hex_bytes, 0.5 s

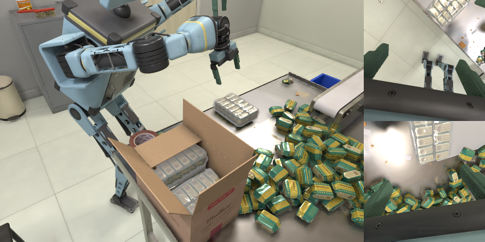R 196 498 944, 31 95 3, 71 -25 65, 110. L 169 307 1164, 13 99 -6, -42 0 -91, 110. Camera 751, 0 62 78, 100 0 0

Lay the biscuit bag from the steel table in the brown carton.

899983B6681980A803000800800800800800800000
